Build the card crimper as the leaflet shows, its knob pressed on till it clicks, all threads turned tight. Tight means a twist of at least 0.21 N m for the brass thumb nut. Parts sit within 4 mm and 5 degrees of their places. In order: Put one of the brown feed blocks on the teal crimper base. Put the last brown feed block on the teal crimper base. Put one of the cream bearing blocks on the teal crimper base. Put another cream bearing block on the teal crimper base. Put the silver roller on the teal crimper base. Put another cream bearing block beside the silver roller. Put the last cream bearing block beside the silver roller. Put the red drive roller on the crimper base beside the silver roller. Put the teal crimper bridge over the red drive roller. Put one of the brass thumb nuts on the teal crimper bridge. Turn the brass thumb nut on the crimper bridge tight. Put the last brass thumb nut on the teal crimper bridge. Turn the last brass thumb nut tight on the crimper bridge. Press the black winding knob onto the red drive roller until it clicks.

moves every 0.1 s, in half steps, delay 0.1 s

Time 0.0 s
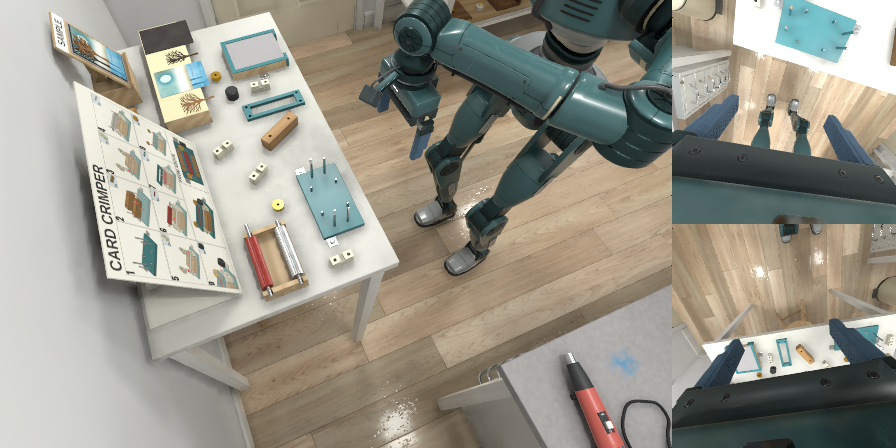C563 R532620462500600501543501410110e538577536 L531645374501600500457500590110e596596337

hold
R500506500 L500506500
R500520500e500518500 L500520500e500518500
R500536500e500536500 L500536500e500536500
R500548500e500546500 L500548500e500546500
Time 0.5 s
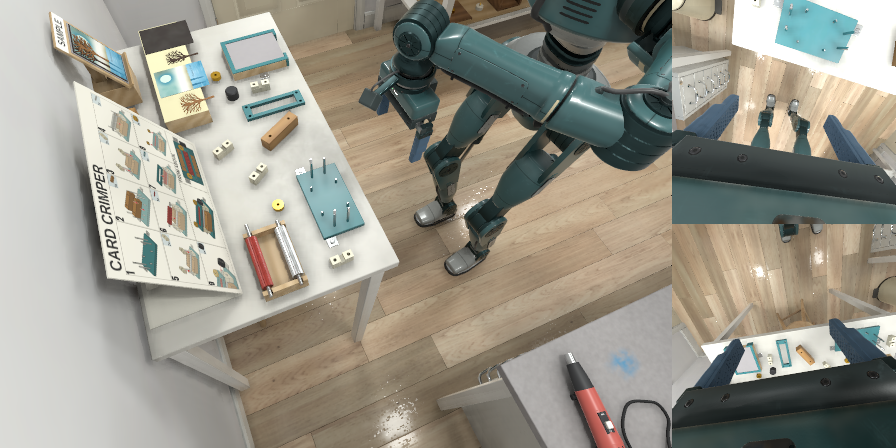C563 R532623462500600501543501410110e537578536 L531648374501600500457500590110e596597337

R500550500e500546500 L500548500e500546500
R500544500e500546500 L500544500e500544500
R500532500e501540499 L500532500e500538500
L500514500
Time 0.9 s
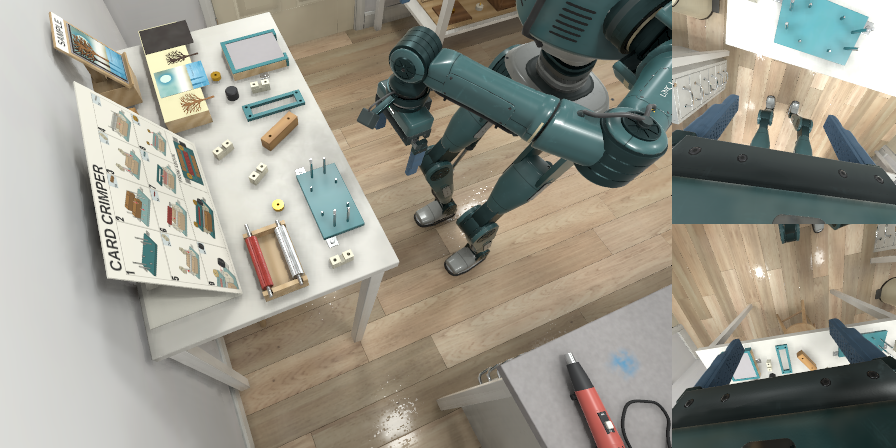C563 R532633462500600501543500410110e537588536 L531658374501600500456500590110e596607337

hold
hold
hold
hold
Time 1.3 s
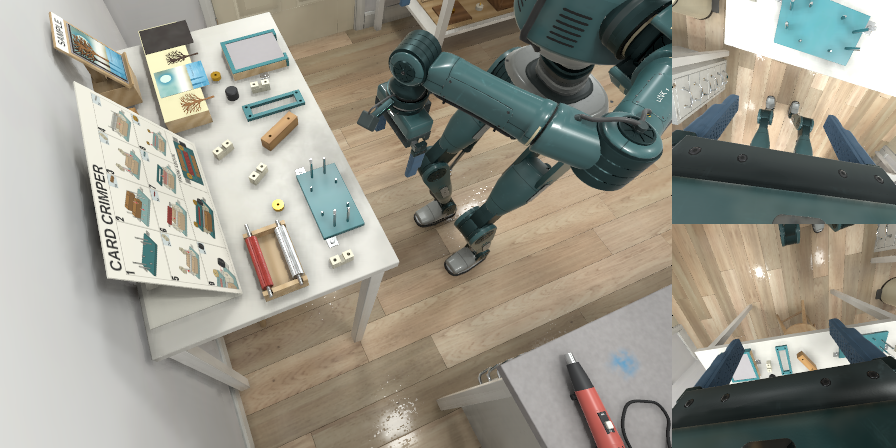C563 R532633462500600501543501410110e538591536 L531659374501600500457500590110e596609337

hold
B501498502
B503495506
B506490511
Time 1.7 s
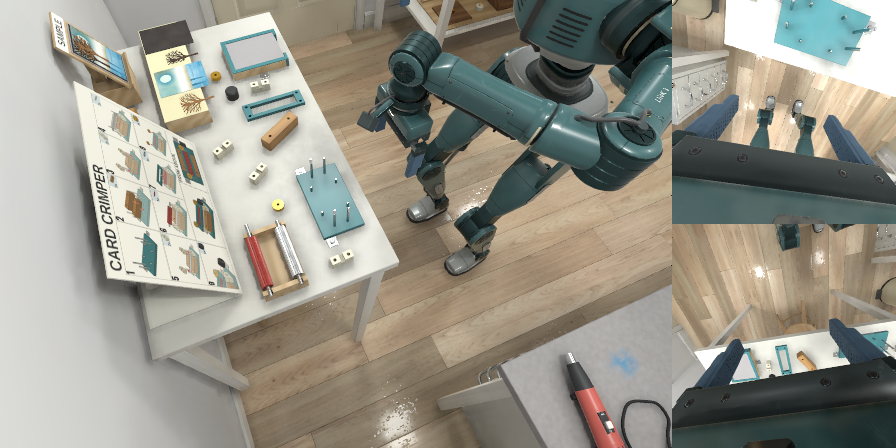C563 R531633462500600501544501410110e537591536 L531659374500600500456500590110e596609337

B509486515
B512482519
B514479523
B516476527
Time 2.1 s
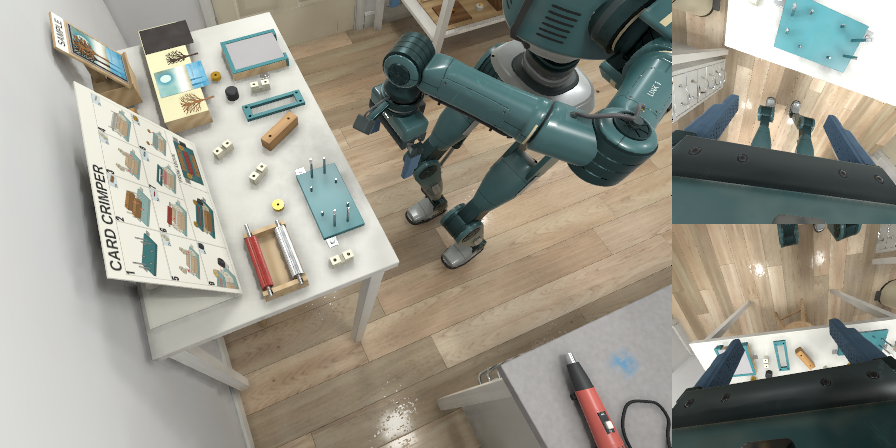C563 R525634461500600501548501412110e528591536 L528659373500600500452500588110e595609339

B518473530
B520471533
B522468536
B523466538
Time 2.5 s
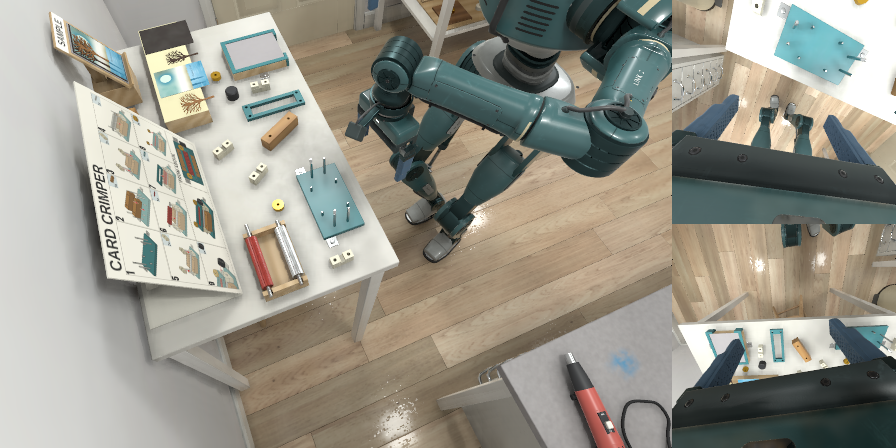C563 R512634458500600501556501417110e510591533 L523659370500600500444500583110e593609343

B524464539
B525463541
B526462543
B526462543
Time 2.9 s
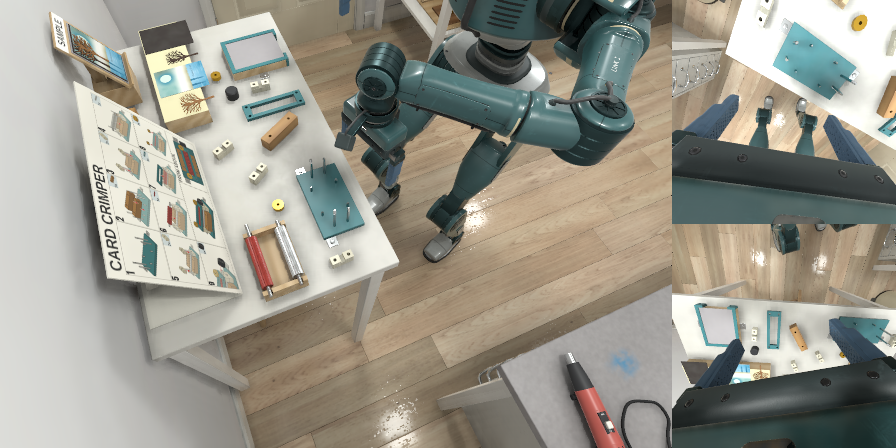C563 R496634452500600501565501424110e485591526 L517659367501600500435500576110e590609347

B526462543
B526462542
B526463542
B525464540
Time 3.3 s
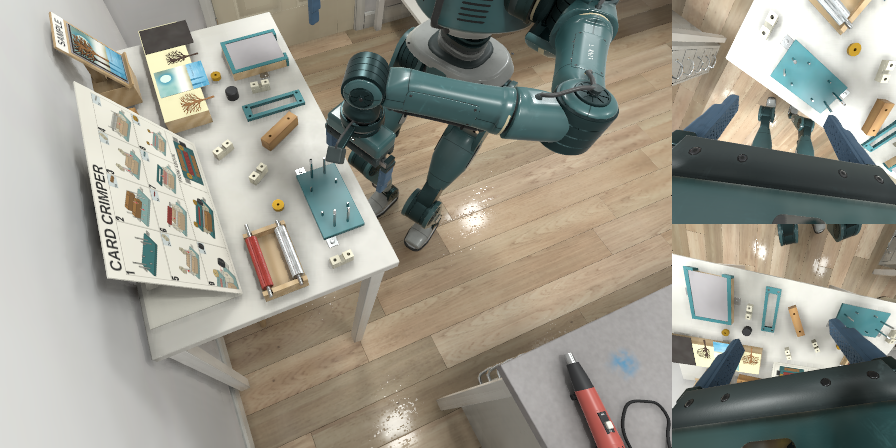C563 R479634444500600501574501433110e459591516 L512659362500600500426500567110e586609352

B523465539
B522467536
B520470534
B519473531
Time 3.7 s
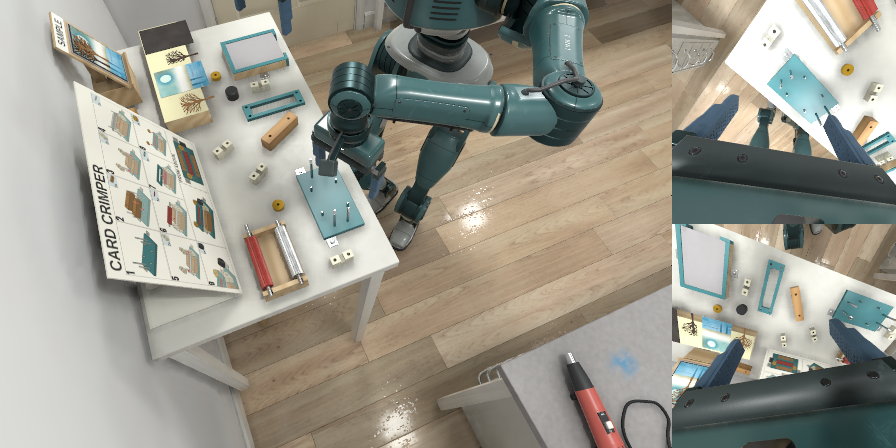C563 R466634435500600500581500442110e437591504 L507659358501600500419500558110e582609356

B516475528
B514479524
B512482520
B510485516
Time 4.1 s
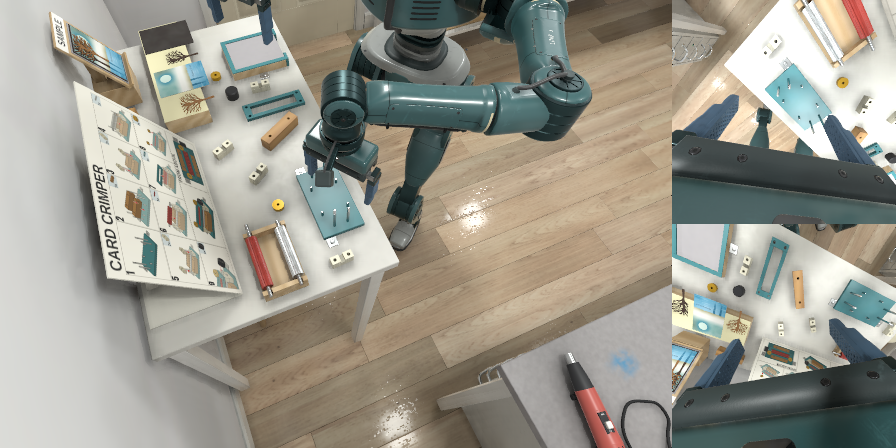C563 R457634428500600500586500448110e422591494 L505659354501600500414500551110e579609358

B507489511
B504493507
hold
hold
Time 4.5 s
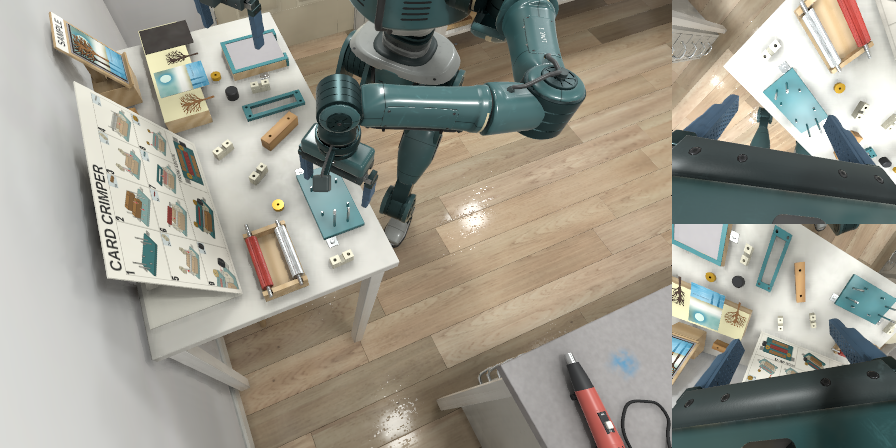C563 R453634425500600501587500451110e416591489 L503659352501600500413500549110e578609359

hold
hold
hold
R510490496500500500460 L510482496
R520488492500502500460 L524464488
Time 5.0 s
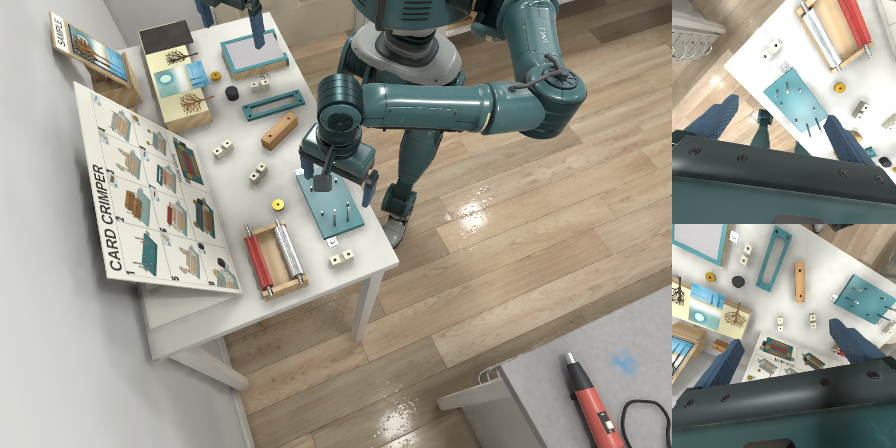C563 R454634425500600500587501451110e416591489 L504659352501600500413500549110e578609359

R534518487500504500460 L551462473
R540558484500504500460 L576472460
R534592487500506500463 L596486449
R526608489500508500500e493528470 L607496444500500500500
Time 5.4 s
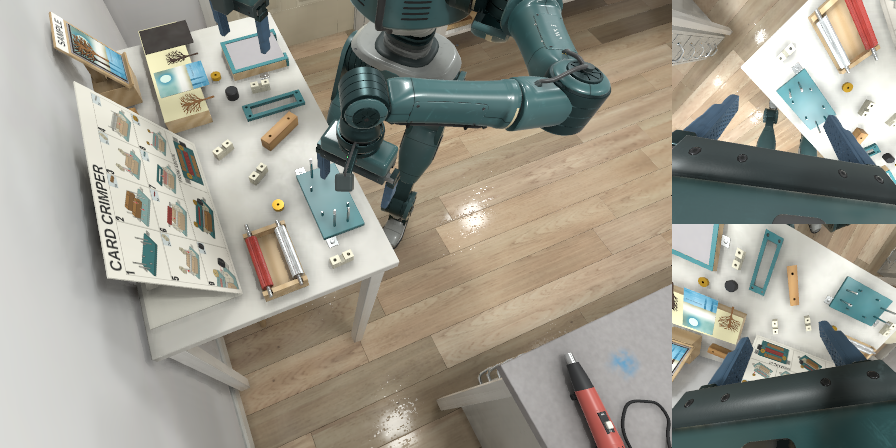C563 R460638423499600501586501449082e417590484 L513652347500600500413500549110e587607359

R517616495499508499500e495530474 L610500441
R513616496499506499500 L606502443
R509618497499506499500 L596512449
R504612499500508500500 L577524459
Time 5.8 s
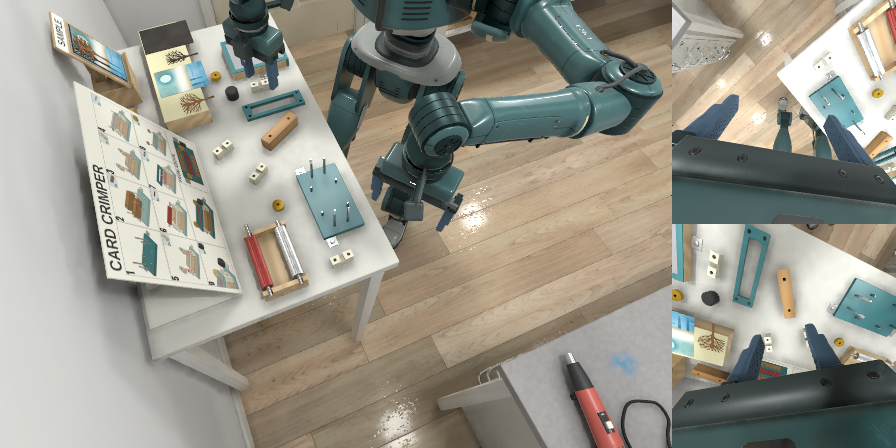C563 R464662421500600500583500444054e415597478 L536651335500600500413500549110e606609361

R503600500e498538474 L550532474
R500584500499504501500e500534477 L524532488
R500562500e500526483 L510520496
R500544500499502499500e499518493
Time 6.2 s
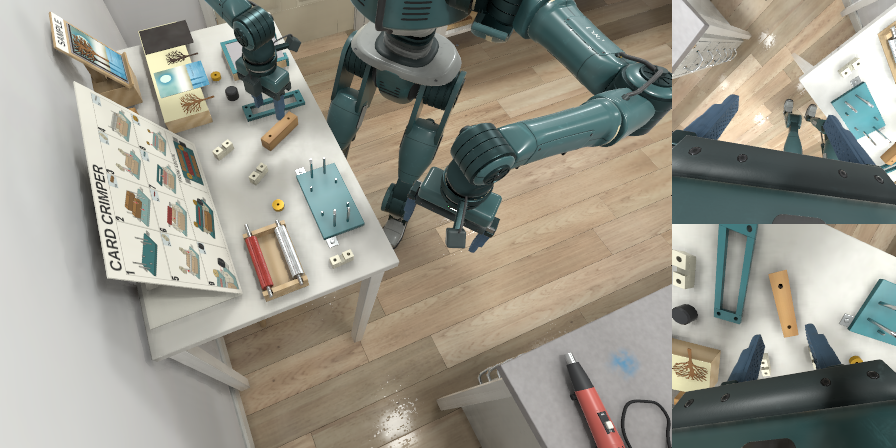C563 R465683421500600501581501441054e415606472 L548657330500600500413500549110e614612363

R500522500 L500500500
hold
hold
hold
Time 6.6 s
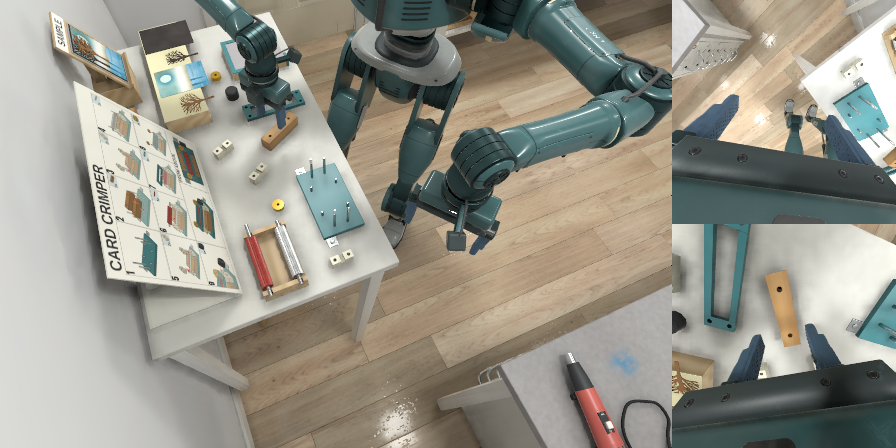C563 R465689421500600500580500440054e414608471 L549658329500600500413500549110e615612363

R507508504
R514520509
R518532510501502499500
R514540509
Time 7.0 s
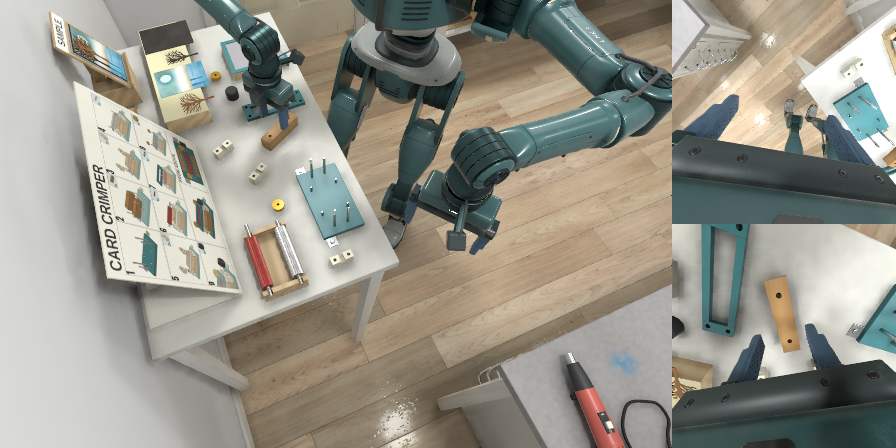C563 R467692422500600500580500440054e415609470 L549658329500600500413500549110e615612363

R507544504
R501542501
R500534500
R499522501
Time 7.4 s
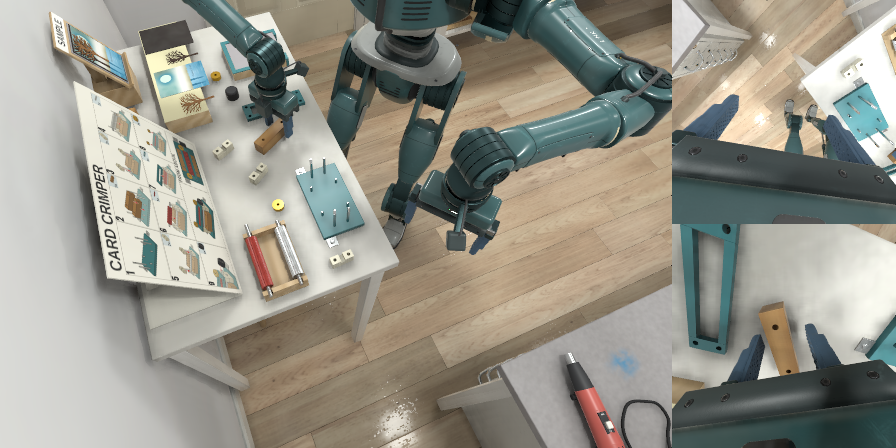C563 R468701423501600501580500440054e415614467 L548658329500600500413500549110e615612363

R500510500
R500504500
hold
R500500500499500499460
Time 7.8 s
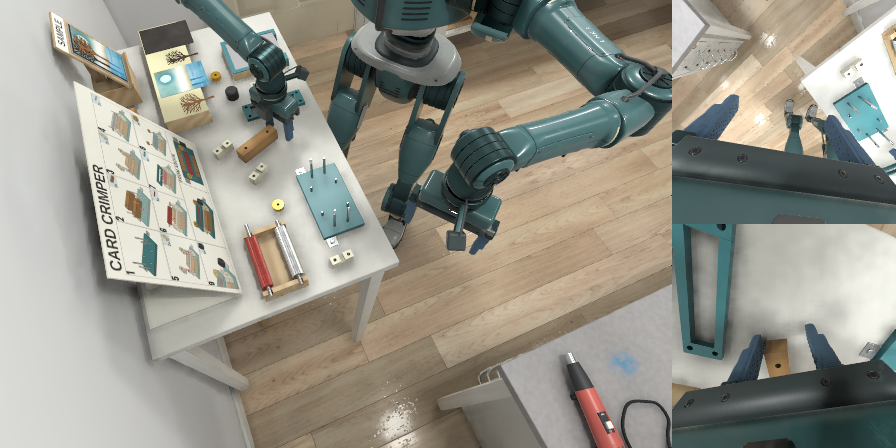C563 R468703423501600500580499440054e415616466 L549658329500600500413500549110e615612363

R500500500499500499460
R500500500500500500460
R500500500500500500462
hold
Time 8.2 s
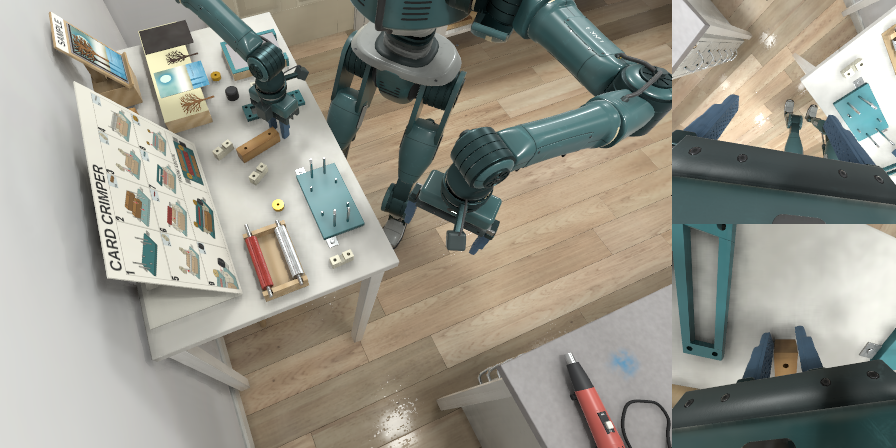C563 R468703423501600500580499440025e415616467 L548658329500600500413500549110e615612363

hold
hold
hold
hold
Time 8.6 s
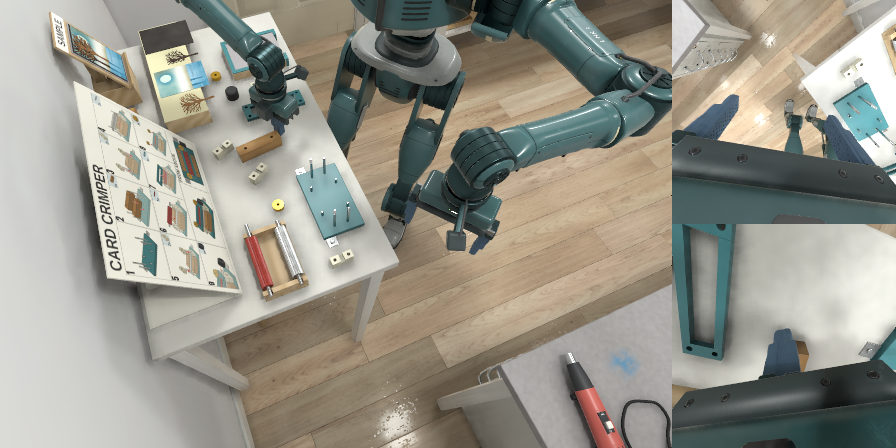C563 R468703423502600500580499440000e415616467 L549658329500600500413500549110e615612363

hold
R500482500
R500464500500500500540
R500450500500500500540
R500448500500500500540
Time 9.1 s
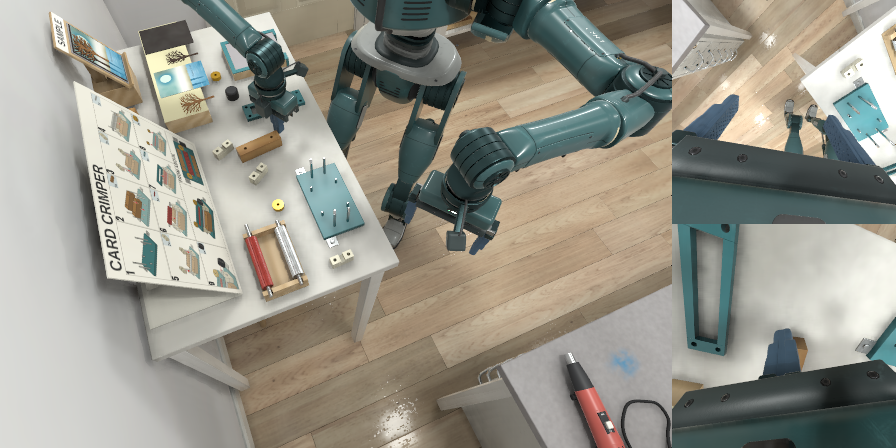C563 R468699423502600500580499440000e415614468 L549658329500600500413500549110e615612363

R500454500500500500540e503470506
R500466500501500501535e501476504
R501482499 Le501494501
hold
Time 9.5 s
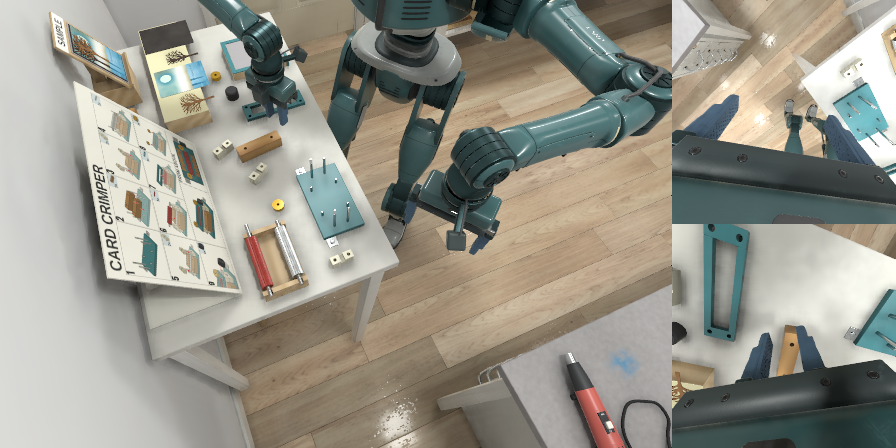C563 R468690423501600500580499440036e415608470 L549658329500600500413500549110e615612363

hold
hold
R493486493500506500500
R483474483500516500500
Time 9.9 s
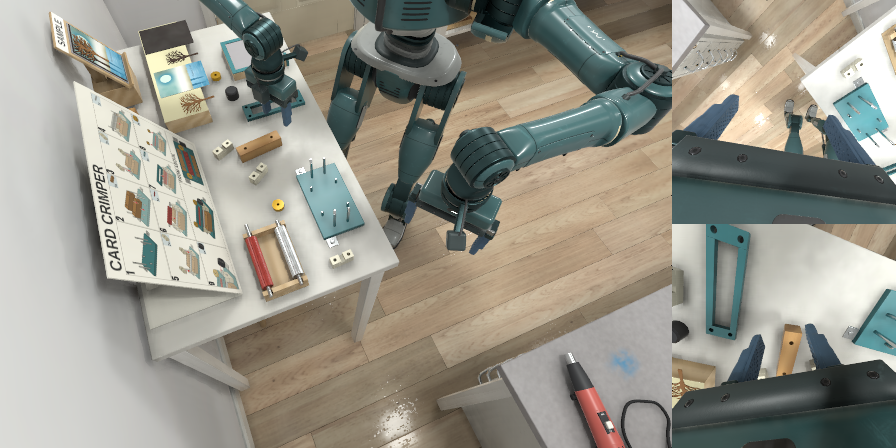C563 R468689423501600500580499440053e415608470 L548658329500600500413500549110e615611363

R467478468500528500500
R453494457500538500500
R451516455500540500500
R460532461500536503500
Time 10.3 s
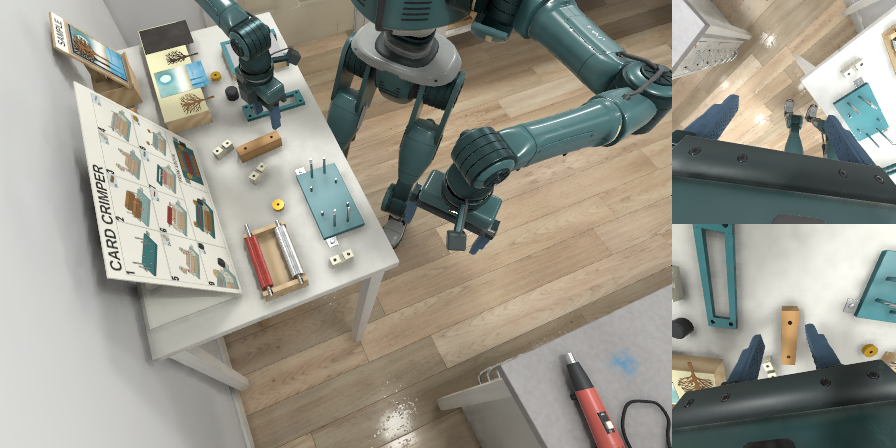C563 R462685417501600500567499426053e415607471 L549658329500600500413500549110e615611363

R475536477500526503500
R489530488500516500500
R497518497
hold
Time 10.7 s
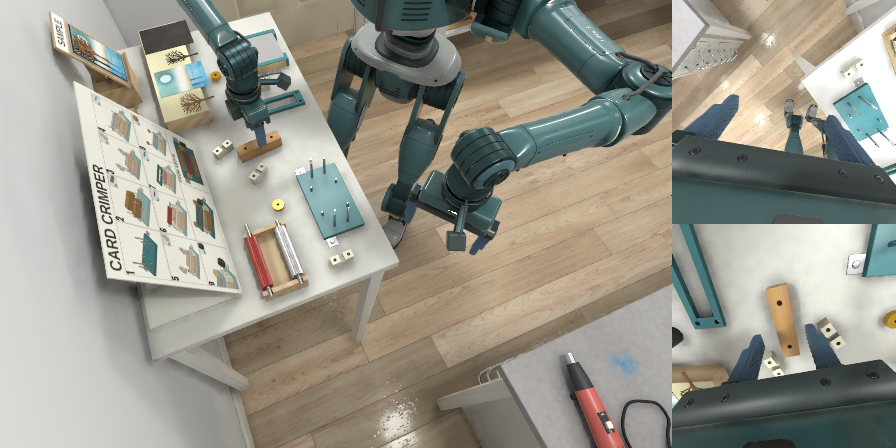C563 R456692411500600500551500414053e415611469 L549658329500600500413500549110e615611363

R500500500
hold
R500502500
R500514500
R501526499
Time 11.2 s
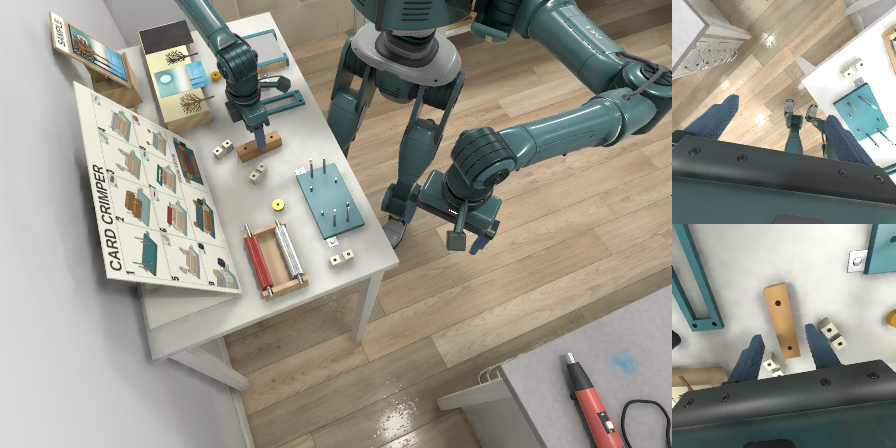C563 R456693411500600500550500413053e415611468 L549658329500600500413500549110e615611363

R501536499e505508485
R500540500e505510485
R500532500e502516493
R501524501e500512497
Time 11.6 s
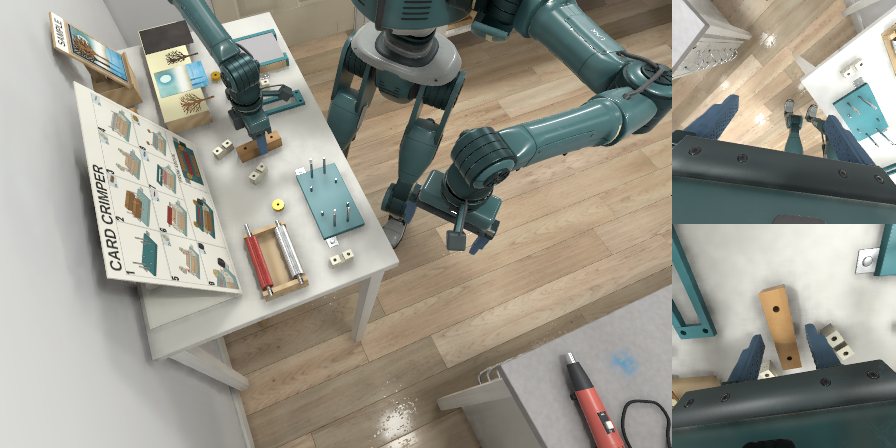C563 R456700411500600500550500413053e416613466 L548658329500600500413500549110e615611363

R500512500e503508494 L500500500
hold
hold
R500498500500500500460
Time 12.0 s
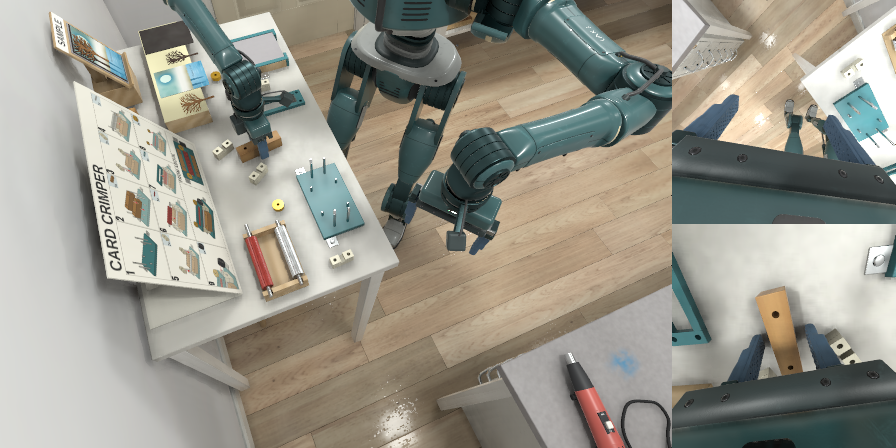C563 R456703411500600500550500413053e416615465 L549658329500600500413500549110e615612363

R500500500500500500460
R500500500500500500460
R500500500500500500460
R500500500500500500466
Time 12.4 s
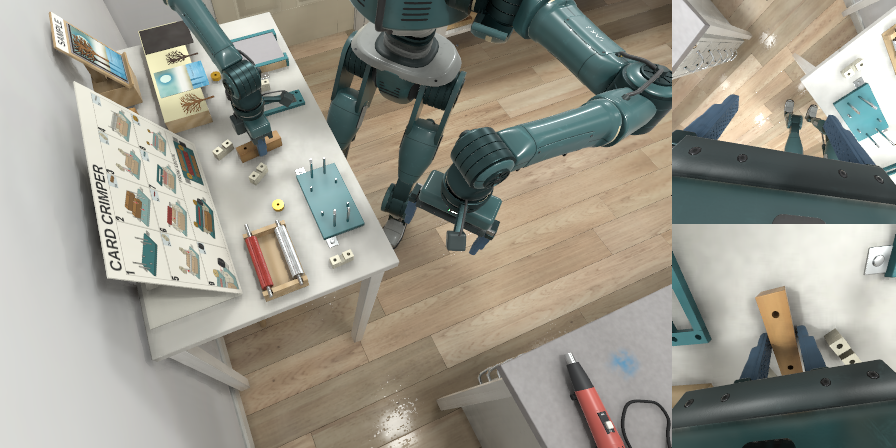C563 R456703411500600500550500413029e416615465 L549658329500600500413500549110e615611363

hold
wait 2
R500478500500506500500
R503452497500512500500
R514428489500530500500
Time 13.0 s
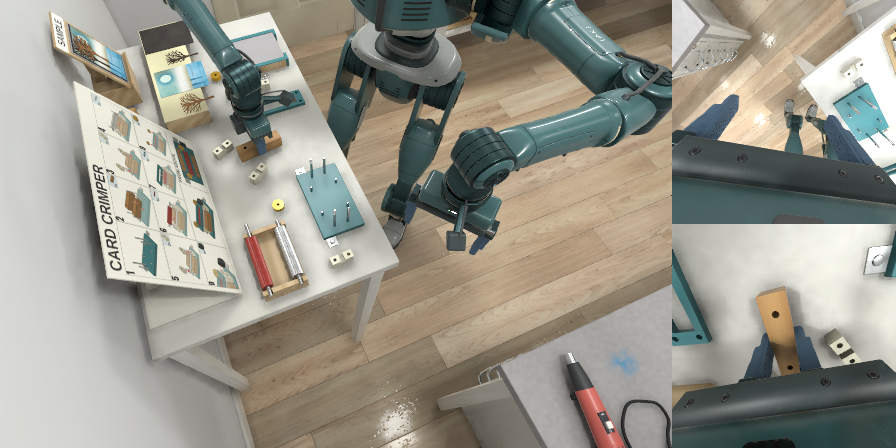C563 R456701411500600500549500413027e416614466 L548658329500600500413500549110e615612363

R527416479500548500500
R547418463500564500500
R563430450500576500500e534462437
R573446443500582500500e544466424
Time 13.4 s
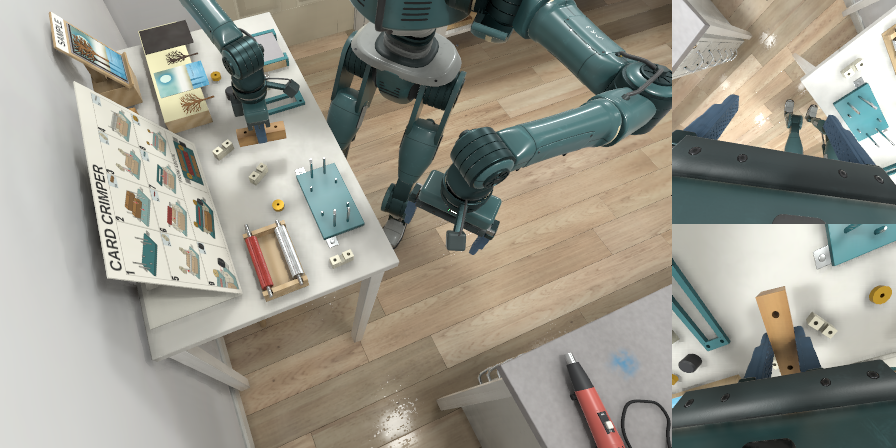C563 R462685406500600500519500402027e417608463 L548658329500600500413500549110e615611363

R578460439499582499500e551470423
R580474439499582499500
R582480438499582499500
R585486435500582500500
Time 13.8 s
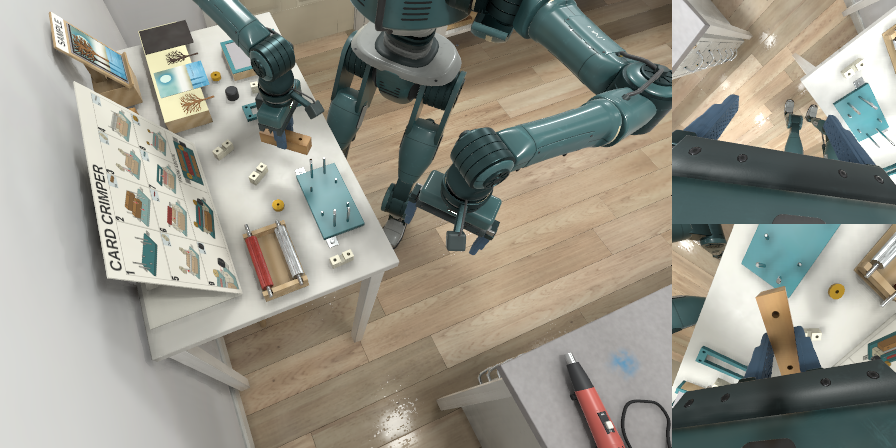C563 R478676394500600500460500408027e428601447 L549658329500600500413500549110e615611363

R586490434500578500500
R582496438499568499500
R570502446499554499500
R549512461499538499500
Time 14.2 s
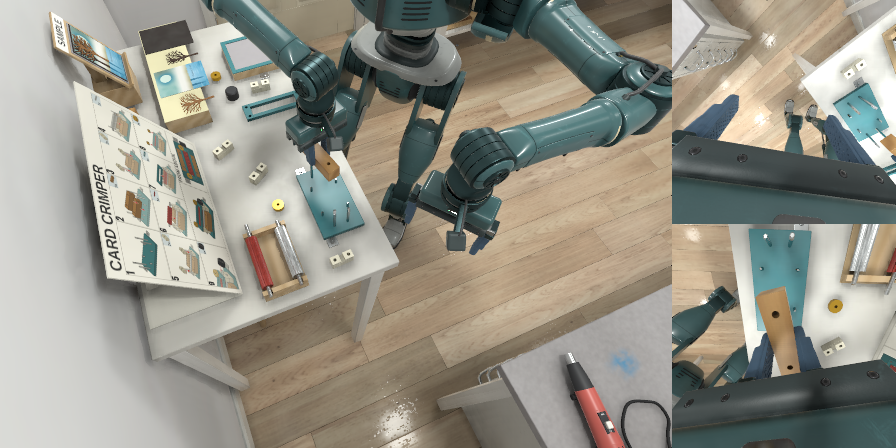C563 R496674381500600500417500444027e444600432 L549658329500600500413500549110e615611363

R530518477500524500500
R512518489
R503512497
R497506500497500500500
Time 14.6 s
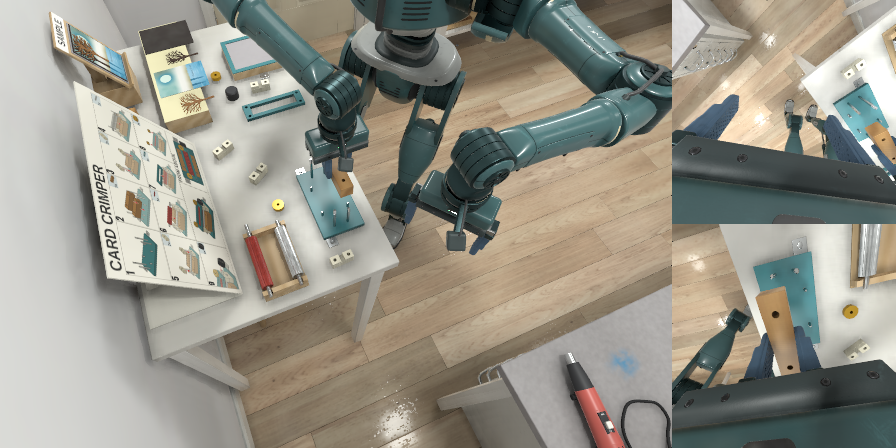C563 R504677375500600501408500461027e452603426 L549658329500600500413500549110e615611363

hold
hold
hold
R508516506e507500496
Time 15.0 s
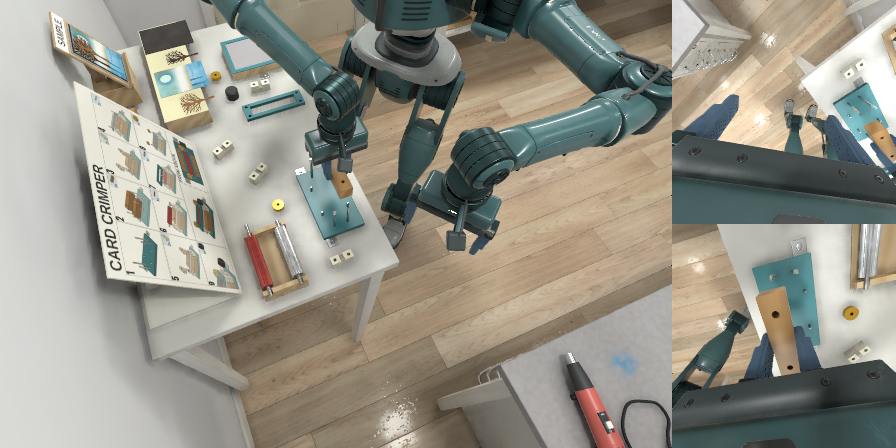C563 R504678375500600499408500461027e451603426 L548658329500600500413500549110e615611363

R517534512
R520548515
R514552512
R507548507
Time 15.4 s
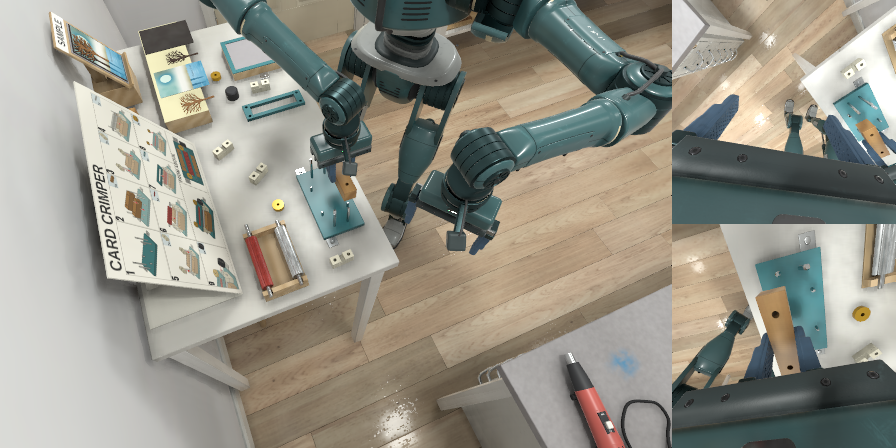C563 R506684377500600500408500461027e453605425 L549658329500600500413500549110e615611363

R503538503
R500522500
R500510500
hold
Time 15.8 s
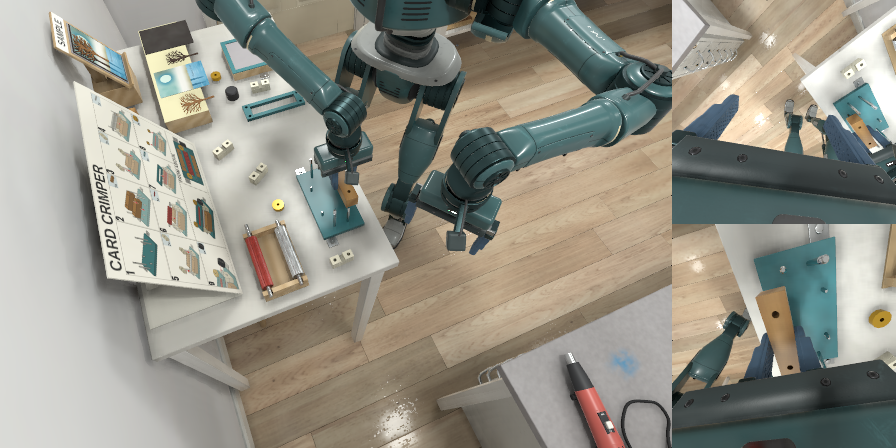C563 R507692378500600500408500461027e454609424 L549658329500600500413500549110e615611363

hold
R500500500
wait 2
R500502500
R500506500
R499508499
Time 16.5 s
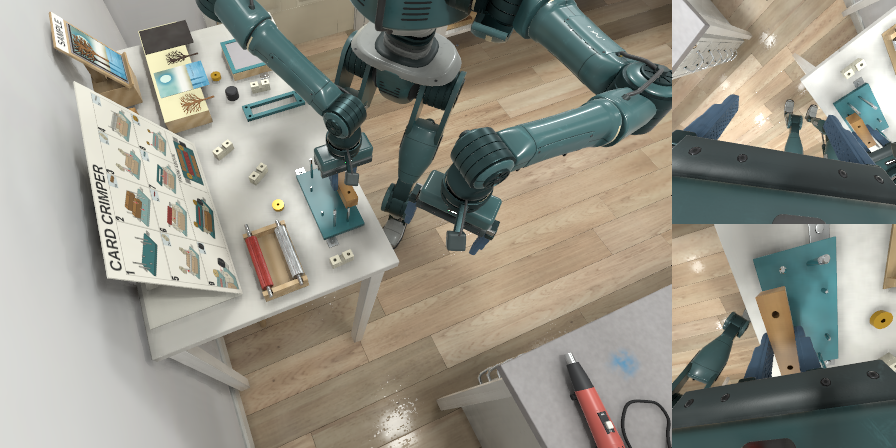C563 R507693378500600499408500461027e454610424 L549658329500600500413500549110e615611363

R499508499
R500508500
R501508501
R500508500
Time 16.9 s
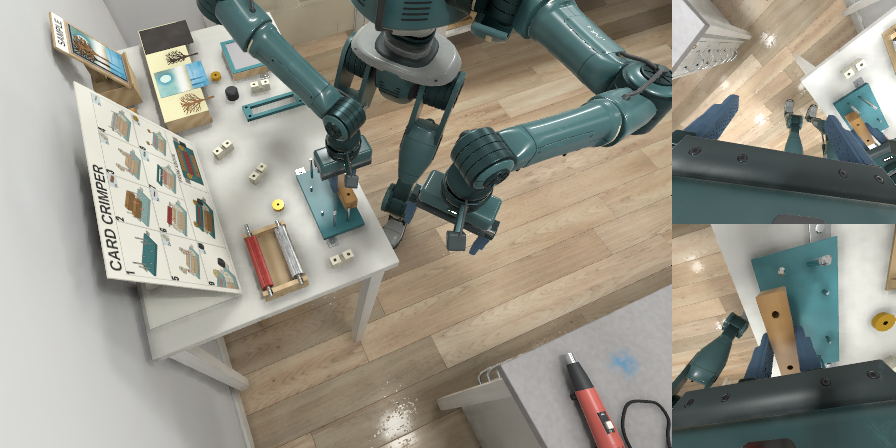C563 R507694378500600499408500461027e454611423 L548658329500600500413500549110e615611363

R500510500
R500510500
R500510500
R500508500
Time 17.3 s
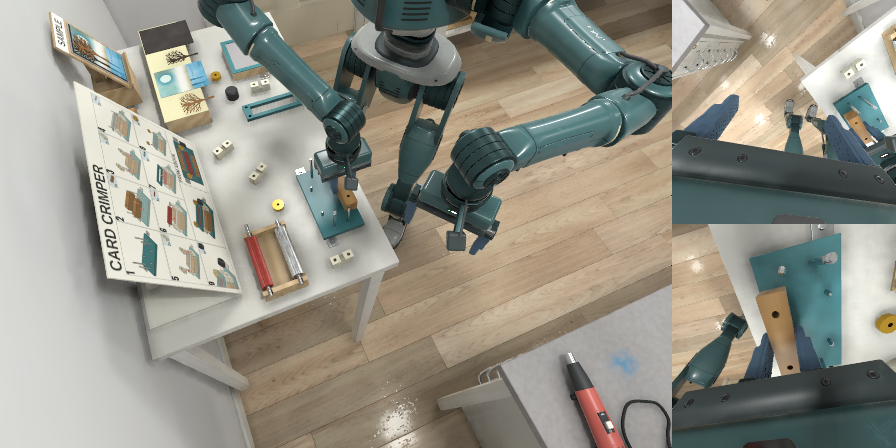C563 R507697378500600500408500461027e454612423 L548658329500600500413500549110e615611363

R500510500
R500510500
R500510500
R500510500
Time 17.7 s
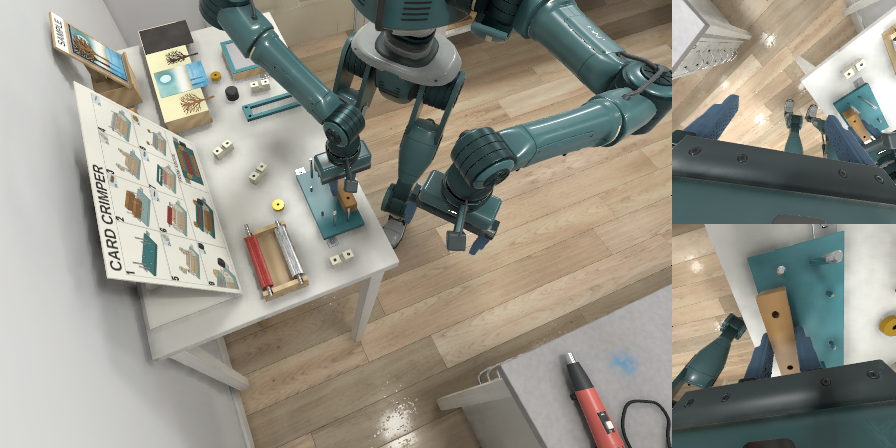C563 R507699378500600499408500461027e454613423 L548658329500600500413500549110e615611363

R500510500
hold
R500504500500500500500
hold
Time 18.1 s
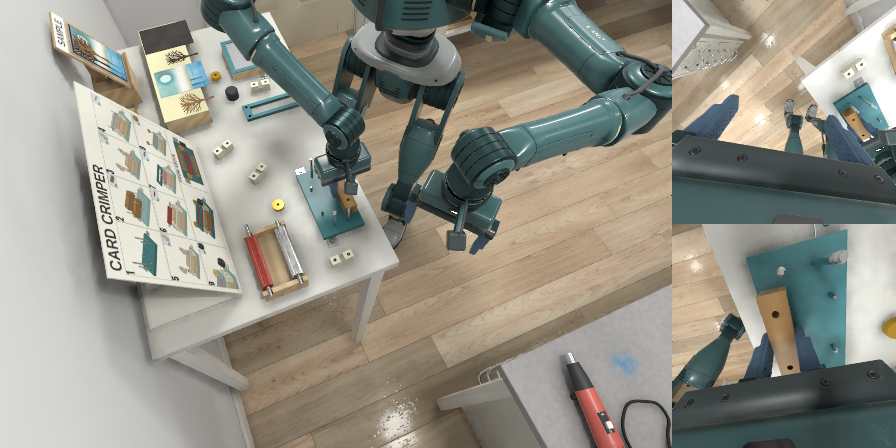C563 R507700378500600500408500461027e455614423 L548658329500600500413500549110e615611363

hold
R500500500
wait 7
R500500500500500500512
hold
hold
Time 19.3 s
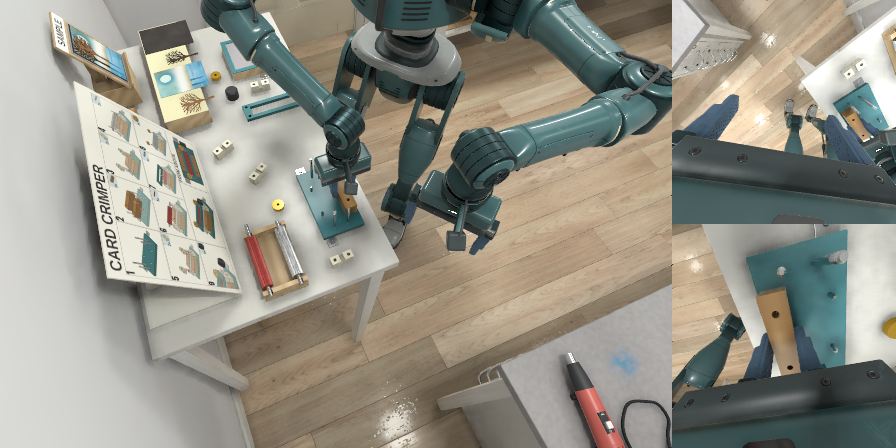C563 R507700378500600500408500461032e455614423 L549658329500600500413500549110e615611363

hold
R500494500
R500474500
R500450500
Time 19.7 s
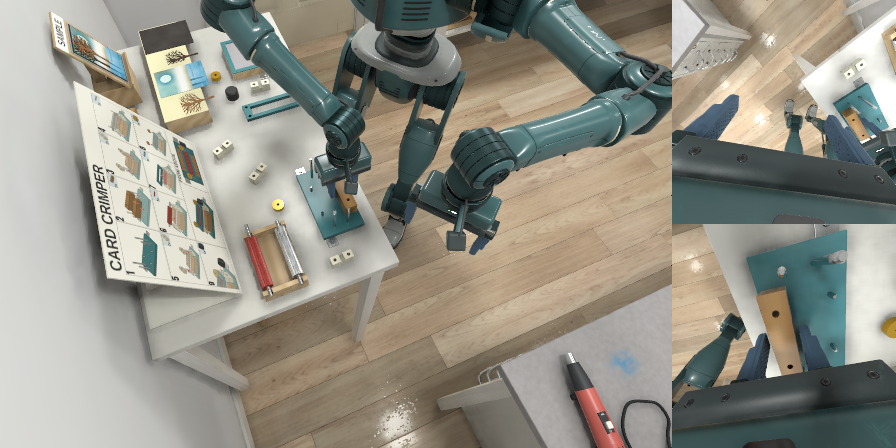C563 R507699378500600500408500461039e455614423 L548658329500600500413500549110e615611363

R501422499
R496408507500500500515
R477414536499500499500
R456434570499502499500
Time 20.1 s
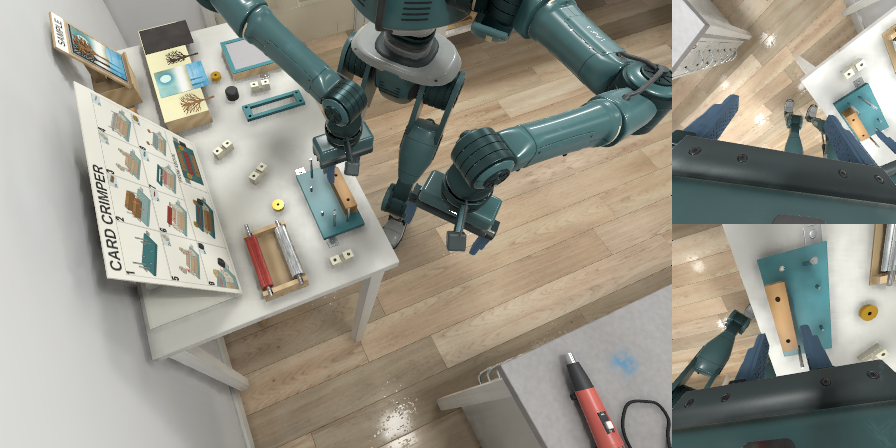C563 R506682379500600499408500461046e452606425 L549658329500600500413500549110e615611363

R437462591499502499500
R429486599496502499500
R420498599e415484593
R413502597499502499500e420488605
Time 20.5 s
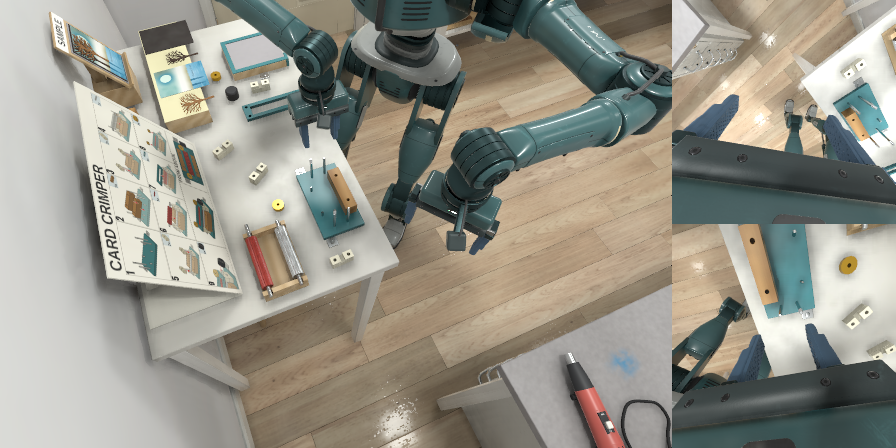C563 R493675398501600496407500462054e436597439 L549658329500600500413500549110e615611363

R409502590497504497500e424498617
R404502584e430510629
R398502576497502500500e439518639
R393504570496502499500e453528648
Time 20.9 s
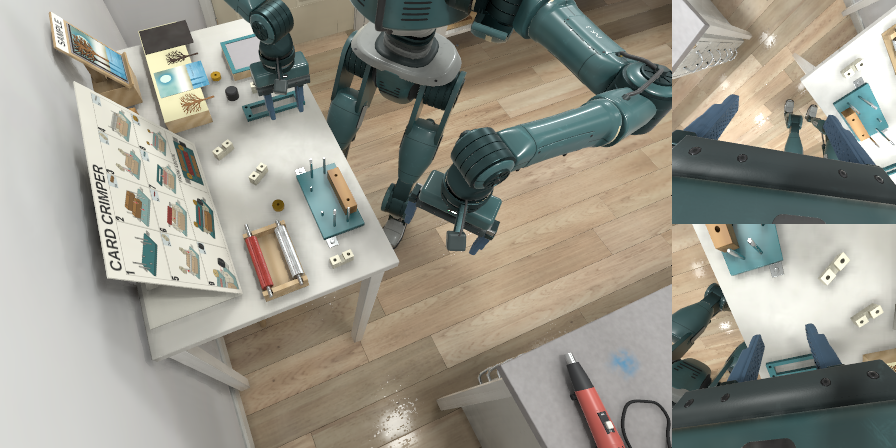C563 R473675416503600494407500464054e420596464 L548658329500600500413500549110e615611363

R386502563496504499500e467534654
R383502554497504500500
R379502544497502500500
R375502534497502500500
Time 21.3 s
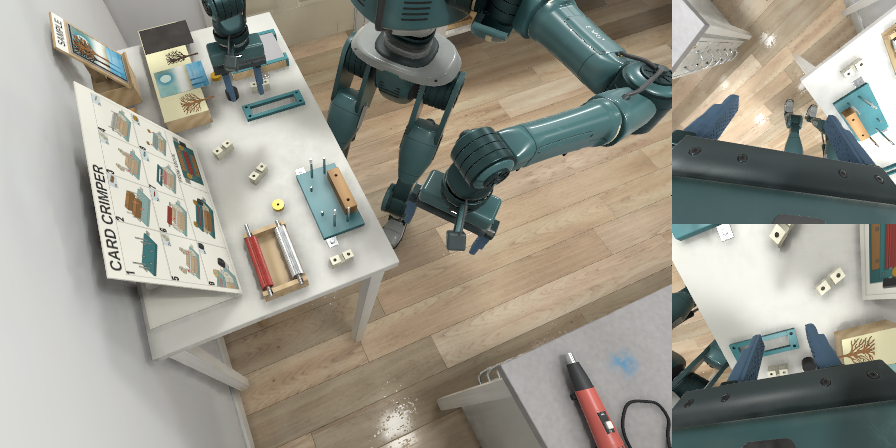C563 R449675428504599490406500466054e412604495 L548658329500600500413500549110e615611363

R371504524497504500500
R371504516497504500500
R368504507496504499500
R368504499
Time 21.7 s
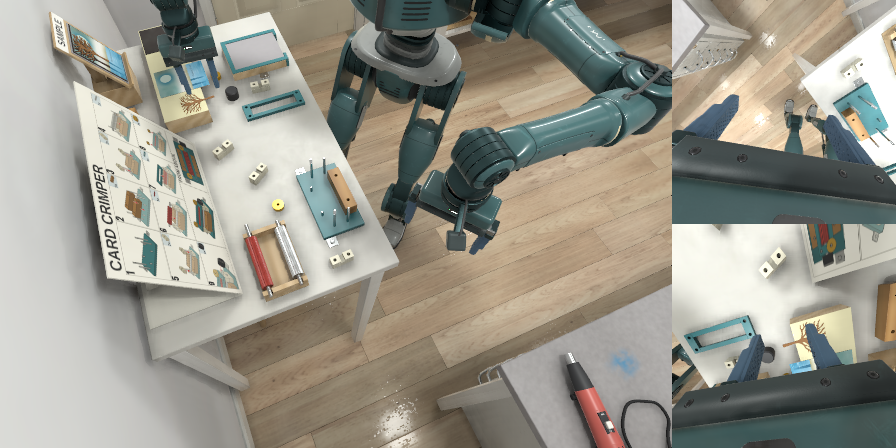C563 R423675432505599486405500468054e414612514 L549658329500600500413500549110e615611363

R370508489497502500500e496492484
R373516483496502501500e492484466
R375526476496502501500e488494450
R386538474496502501500e487506440
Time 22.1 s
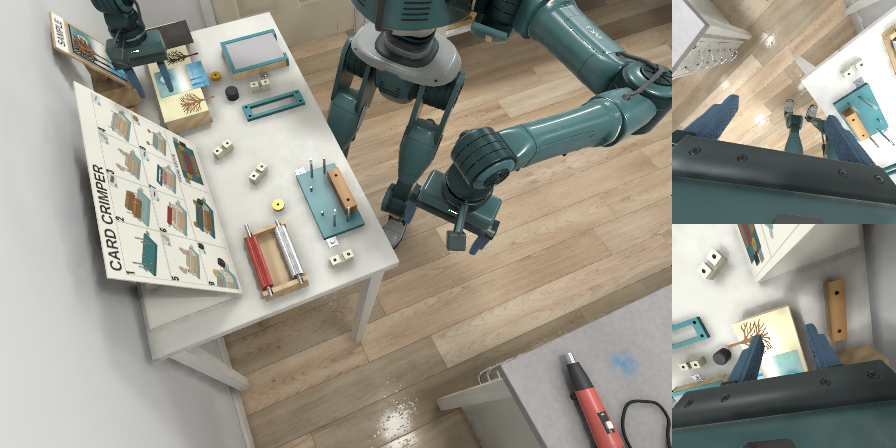C563 R396678429506598483405501470054e413612511 L549658329500600500413500549110e615611363

R410556476
R434562480499502501500
R462556489499502501500
R483544494
